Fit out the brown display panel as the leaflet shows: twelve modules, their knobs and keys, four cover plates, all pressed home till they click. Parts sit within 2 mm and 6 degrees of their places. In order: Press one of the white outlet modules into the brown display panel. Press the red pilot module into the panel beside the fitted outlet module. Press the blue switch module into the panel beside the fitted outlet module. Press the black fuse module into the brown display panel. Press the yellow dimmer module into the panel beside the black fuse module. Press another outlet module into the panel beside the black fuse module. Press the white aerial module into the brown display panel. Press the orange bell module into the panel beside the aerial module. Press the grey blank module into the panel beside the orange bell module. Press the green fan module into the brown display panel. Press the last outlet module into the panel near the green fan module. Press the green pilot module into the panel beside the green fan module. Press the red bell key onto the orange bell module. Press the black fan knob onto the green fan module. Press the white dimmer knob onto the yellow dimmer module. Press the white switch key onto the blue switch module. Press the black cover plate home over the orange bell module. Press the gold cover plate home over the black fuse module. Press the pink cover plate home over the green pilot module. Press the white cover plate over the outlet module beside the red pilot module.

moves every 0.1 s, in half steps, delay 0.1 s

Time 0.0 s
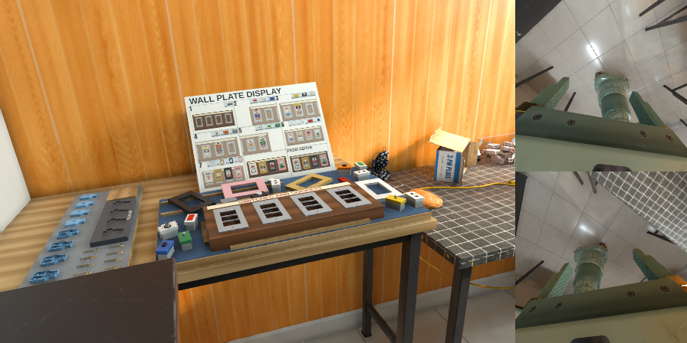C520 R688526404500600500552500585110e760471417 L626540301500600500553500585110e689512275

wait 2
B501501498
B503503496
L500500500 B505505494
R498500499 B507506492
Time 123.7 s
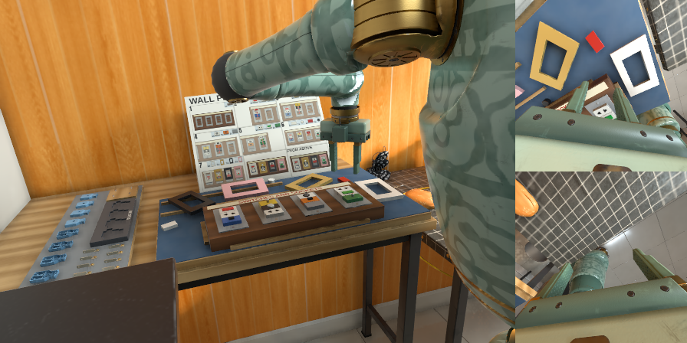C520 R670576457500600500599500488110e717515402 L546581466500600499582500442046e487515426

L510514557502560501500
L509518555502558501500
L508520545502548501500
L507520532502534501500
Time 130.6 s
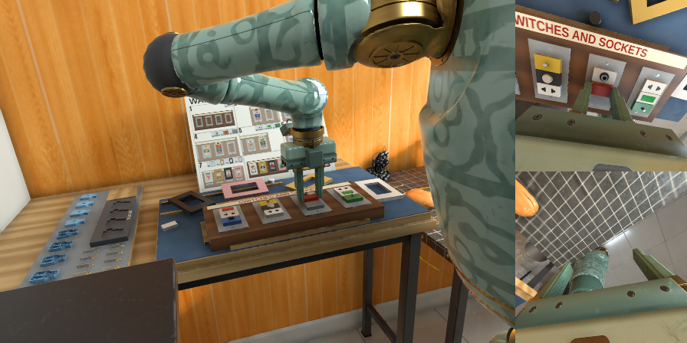C520 R670576457500600500599500488110e717515402 L519585437500600501597500523034e465506396

hold
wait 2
L499498497
L498484499
L498464503
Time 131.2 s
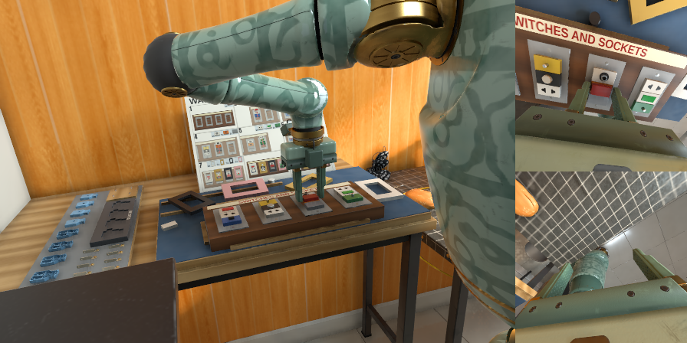C520 R670576457500600500599500488110e717515402 L519585437500600501597500522040e465506396

L486460527
L463472562
L449494586500498500500
L446516591
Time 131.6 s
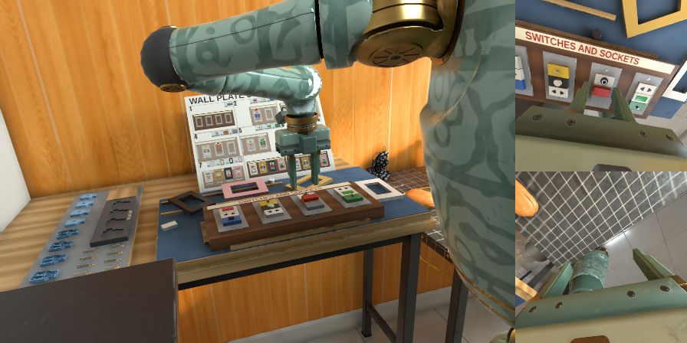C520 R670576457500600500599500488110e717515402 L515578443500600501597500522040e464504395

L456528578
L468532553
L483530529
L492522509
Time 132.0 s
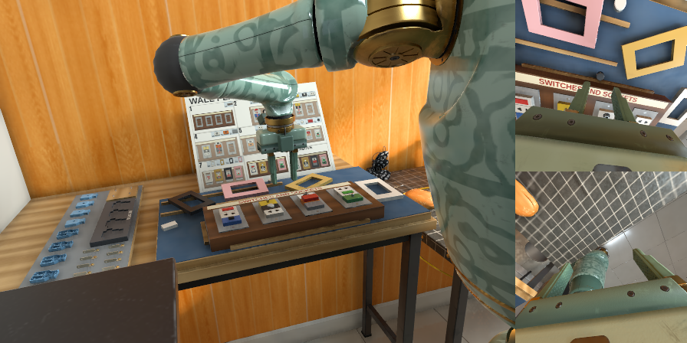C520 R670576457500600500599500488110e717515402 L506583459500600500597499523040e467507401

L499514502
L500506500
hold
hold
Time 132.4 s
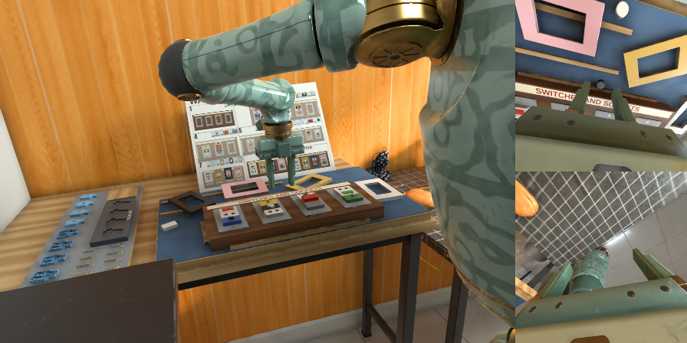C520 R670576457500600500599500488110e717515402 L505586461500600501597500523040e468509403

hold
hold
L501510498500500500486
L501520498
L499524497e506502510
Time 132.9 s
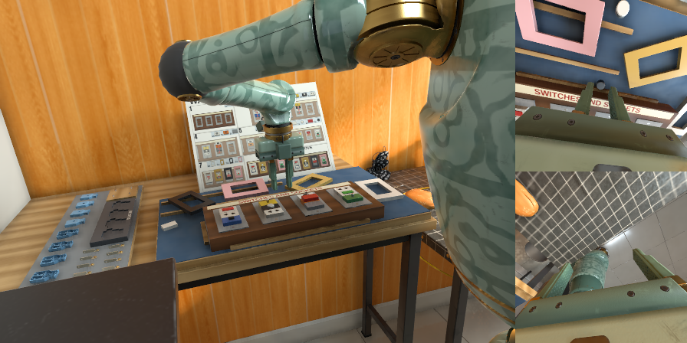C520 R670576457500600500599500488110e717515402 L505588461500600501597500523026e468509403

L501522498
L501518498500500500500
L501518498
L500514500
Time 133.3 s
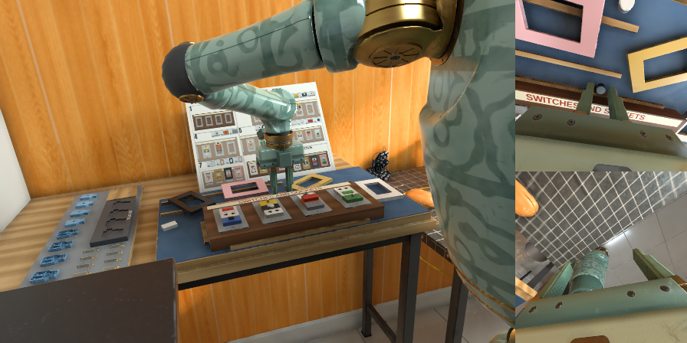C520 R670576457500600500599500488110e717515402 L505592461500600500597500523026e469510404

L500510500
hold
hold
hold
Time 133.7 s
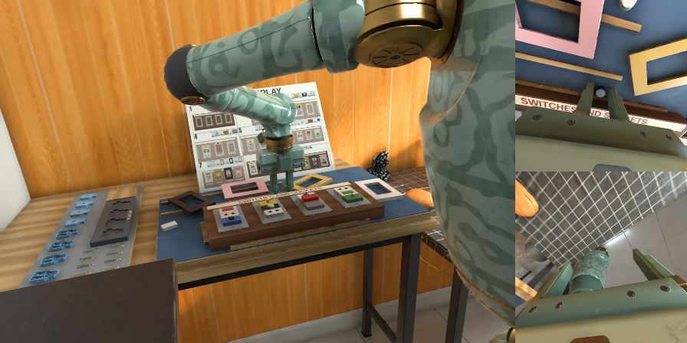C520 R670576457500600500599500488110e717515402 L505594461500600500597500523026e470511405

L498500499500500500482
hold
hold
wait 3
L501486498
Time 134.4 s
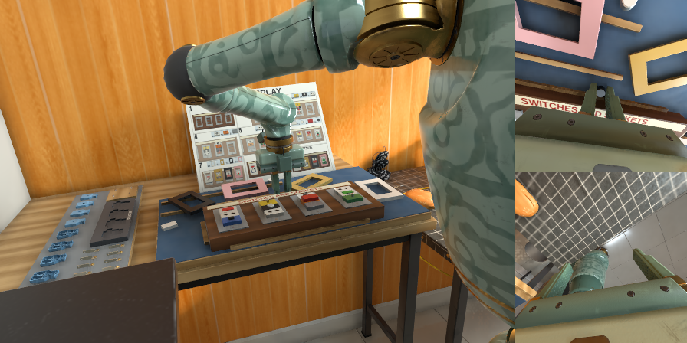C520 R670576457500600500599500488110e717515402 L505594461500600500597500523017e470511405

L500464500
L500434500
L504410498
L523406486
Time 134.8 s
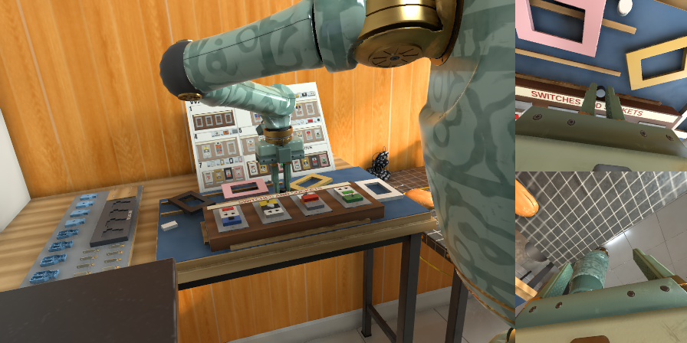C520 R670576457500600500599500488110e717515402 L505587461500600501597500523017e468508403

L552418468
L577438453
L590458442
L597476439
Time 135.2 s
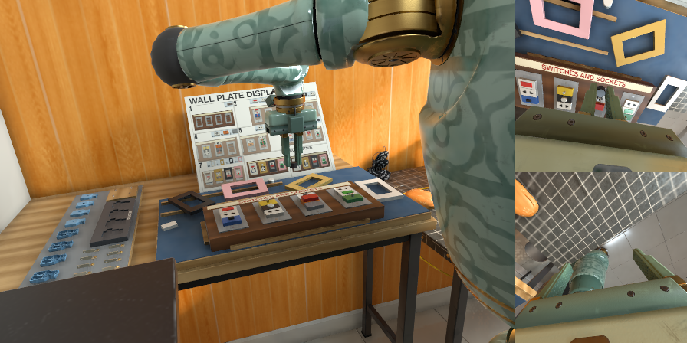C520 R670576457500600500599500488110e717515402 L515570455500600501597500523017e467504401

L601490437
L594508440
L581532446
L558548462
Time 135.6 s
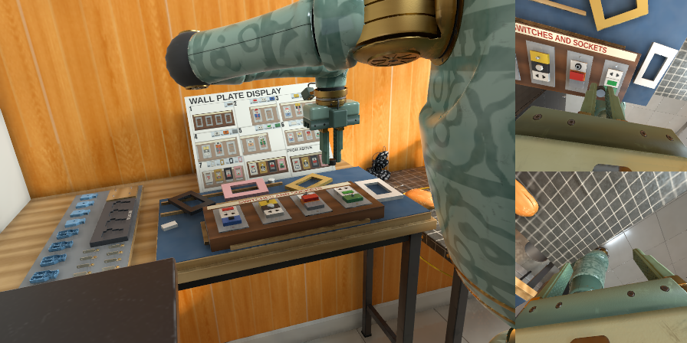C520 R670576457500600500599500488110e717515402 L535567442499600501597501523017e471506409

L527550481
L508542495
L498530499501500498500
L498518499
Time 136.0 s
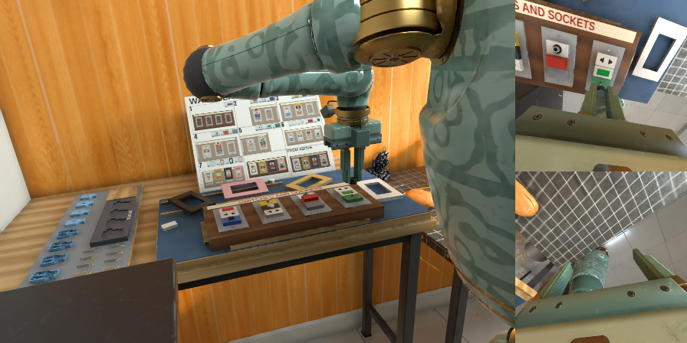C520 R670576457500600500599500488110e717515402 L543577437499600500597501523017e476512414

L501512498
L501508498
L500504500
hold
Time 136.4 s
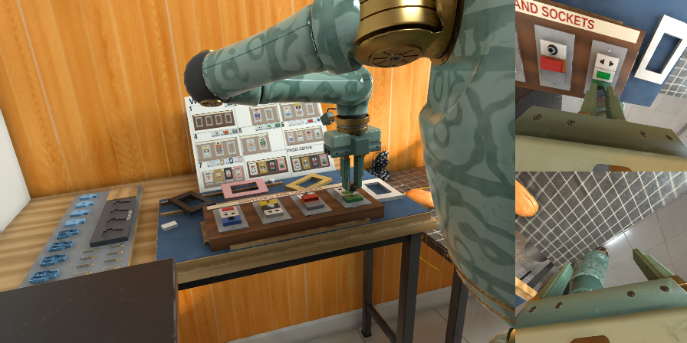C520 R670576457500600500599500488110e717515402 L543581437500600501597500523017e476514413

L500500500
hold
hold
L499502497
L499504497
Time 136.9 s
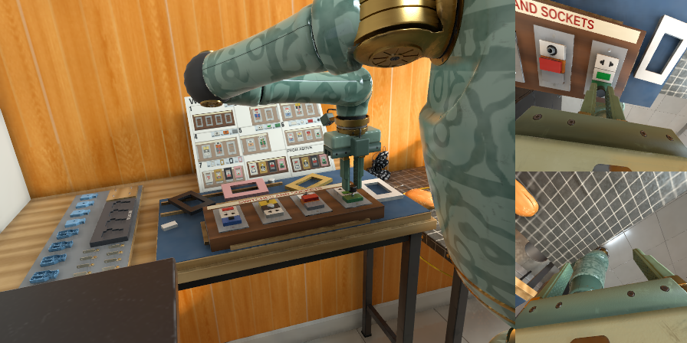C520 R670576457500600500599500488110e717515402 L543581437500600501597500523017e476514413

L501508498
L501512498
L500520500
L500522500
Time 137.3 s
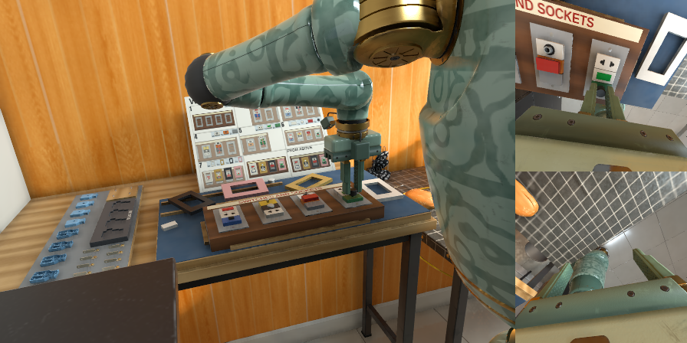C520 R670576457500600500599500488110e717515402 L543584437500600501597500523017e476515413

L501514498
hold
L498508499
L498502499
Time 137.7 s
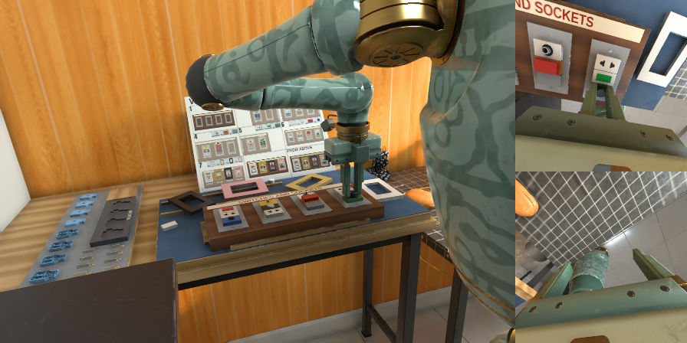C520 R670576457500600500599500488110e717515402 L543584437500600501597500523017e476516413

hold
hold
L500500500
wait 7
L500500500500500500510
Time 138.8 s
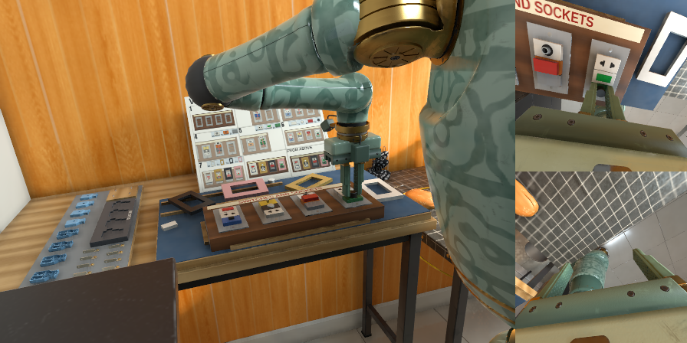C520 R670576457500600500599500488110e717515402 L543584437500600501597500523017e476516413

L500500500500500500509
hold
hold
L501498498
L498482499
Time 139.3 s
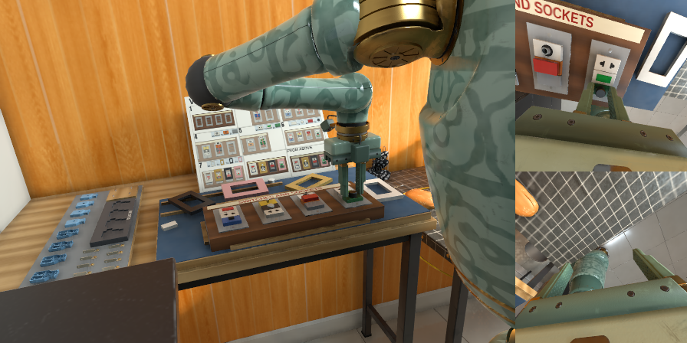C520 R670576457500600500599500488110e717515402 L543585437500600501597500523026e476516413

L497460501
L480458525
L451476562
L430492586
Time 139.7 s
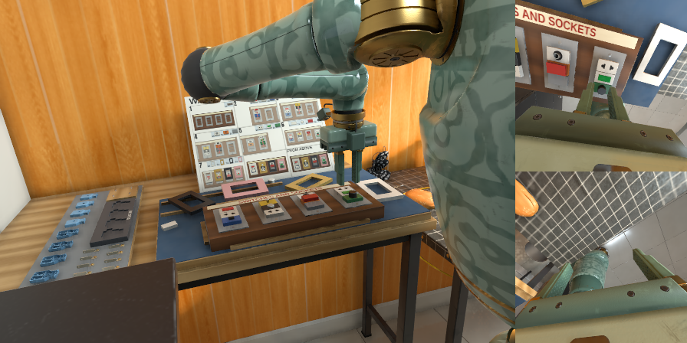C520 R670576457500600500599500488110e717515402 L540578441500600501597500523026e475512413

L423502594
L423508594
L424512592
L423514594
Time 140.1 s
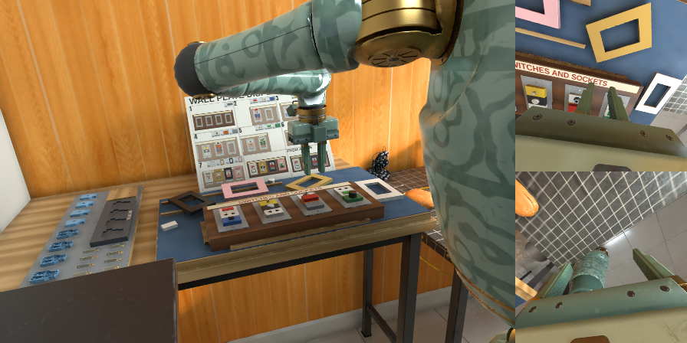C520 R670576457500600500599500488110e717515402 L523578461501600500597499523026e473510410

L423516594
L425518590
L426522589502500504500
L440524574
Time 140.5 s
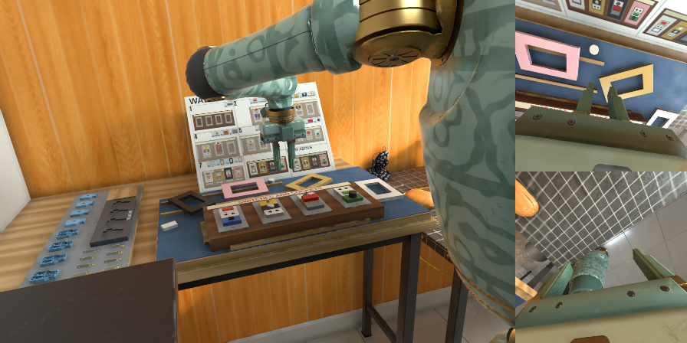C520 R670576457500600500599500488110e717515402 L507582481501600500597499523026e476512415

L457524553
L475522530
L490518513
L501512503
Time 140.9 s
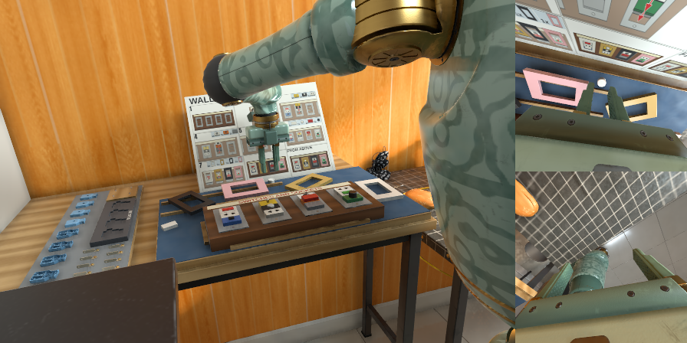C520 R670576457500600500599500488110e717515402 L499586491500600500597500523026e483515421

L503506499
L501504498
hold
hold
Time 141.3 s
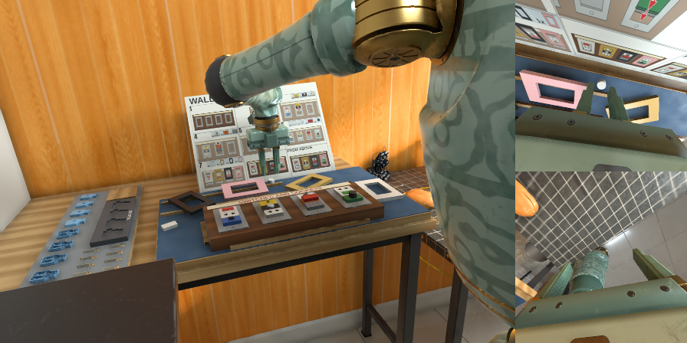C520 R670576457500600500599500488110e717515402 L499588491500600501597500523026e483516422

L501500498
L501514498
L502530497
L502532497
L501522498501500498500
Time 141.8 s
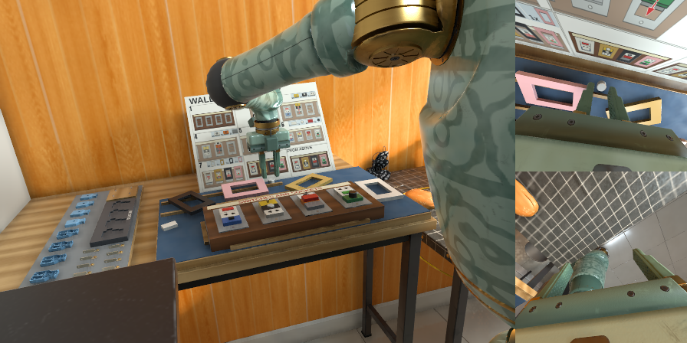C520 R670576457500600500599500488110e717515402 L499591490500600501597500523026e484518422

L500510500
hold
hold
hold
L501500498500500500482
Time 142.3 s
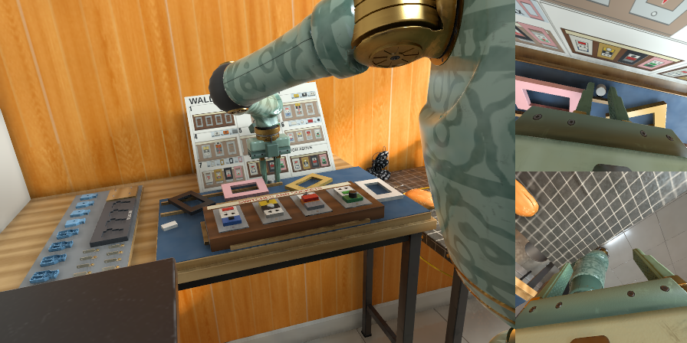C520 R670576457500600500599500488110e717515402 L499594491500600501597499523026e485519422

hold
L500498500
hold
hold
hold
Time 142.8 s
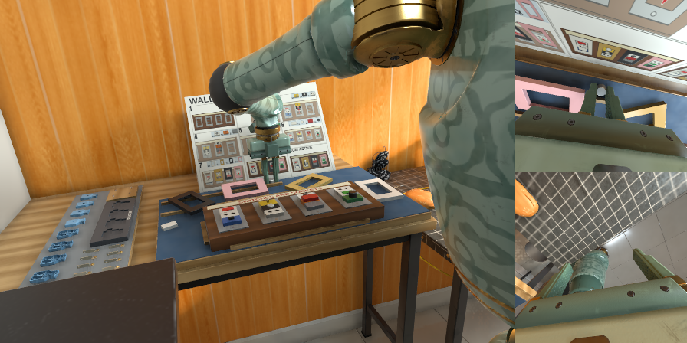C520 R670576457500600500599500488110e717515402 L499594491500600501597499523017e485519422

L499484497
L498458499
L499438483
L498430457
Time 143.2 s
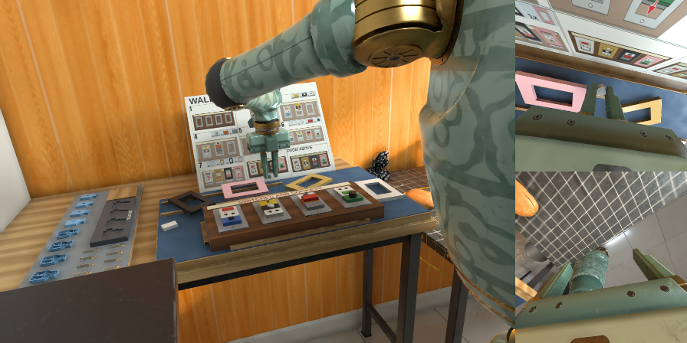C520 R670576457500600500599500488110e717515402 L499589490500600501597499523017e483518421

L495438422497500501500
L491456394
L489474377498500499500
L491484374
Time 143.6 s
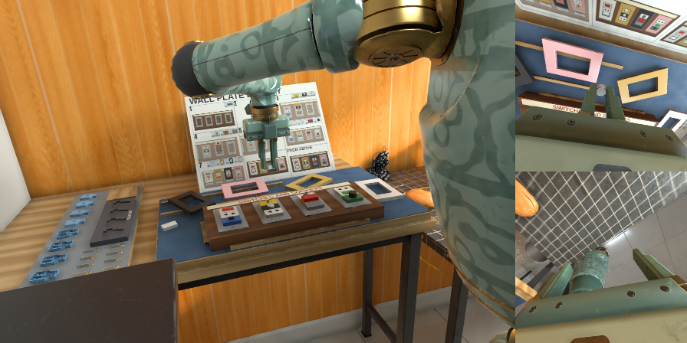C520 R670576457500600500599500488110e717515402 L498577473499600502597500523017e472510409

L492490372
L492494377
L493500391
L494510420
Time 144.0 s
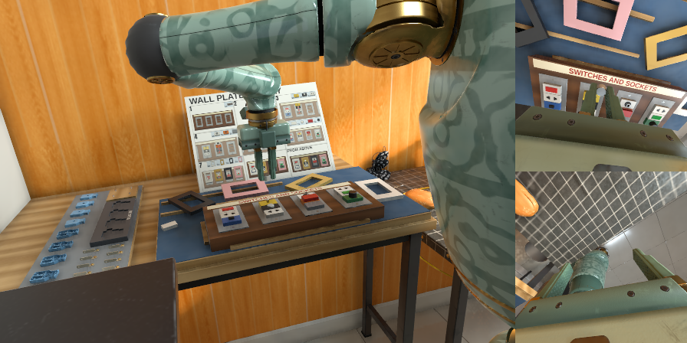C520 R670576457500600500599500488110e717515402 L496576446499600502597500523017e462500388

L496516451
L499518478
L500516496
L500514500
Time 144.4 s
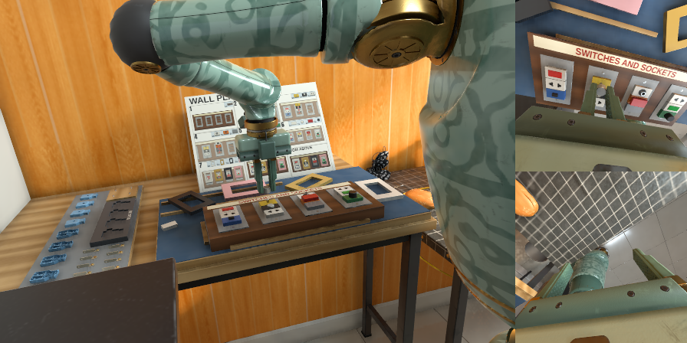C520 R670576457500600500599500488110e717515402 L495579438500600501597500523017e460495381

L500508500
L501504498
hold
hold
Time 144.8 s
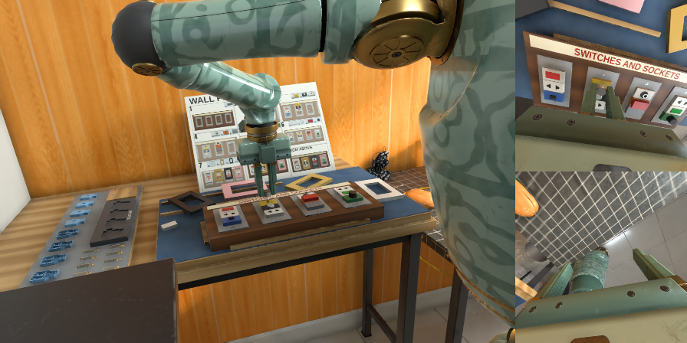C520 R670576457500600500599500488110e717515402 L495581437500600501597500523017e461496381

hold
L500500496
L501502494
hold
L501504498
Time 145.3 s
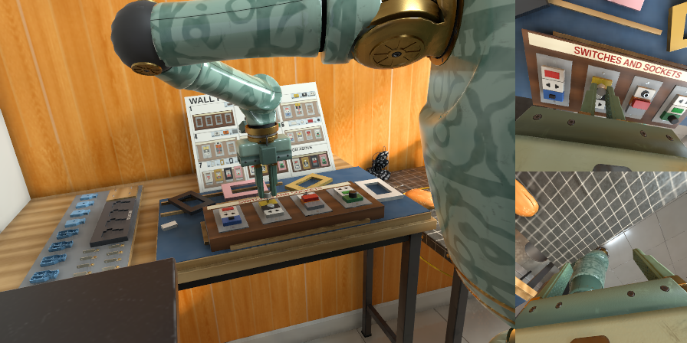C520 R670576457500600500599500488110e717515402 L496581437500600501597500523017e461496381

L500508500
L500514500
L501520498
L501522498
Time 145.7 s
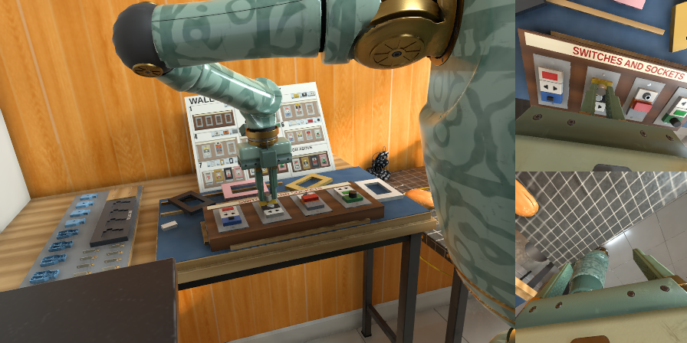C520 R670576457500600500599500488110e717515402 L496583437500600501597500523017e461496382

L501516498
hold
L499506497
L500500496
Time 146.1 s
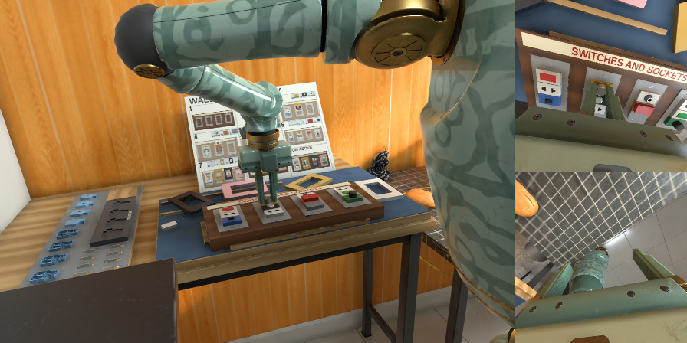C520 R670576457500600500599500488110e717515402 L495585437499600501597500523017e461497383

hold
hold
hold
L501500498498500499500
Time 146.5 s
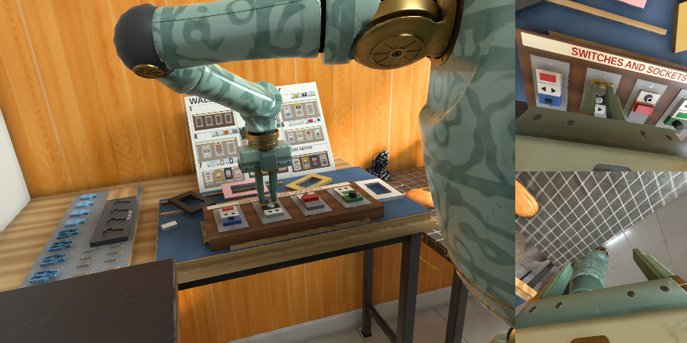C520 R670576457500600500599500488110e717515402 L495585437500600501597500523017e461497382

hold
hold
L502498497500500500525
hold
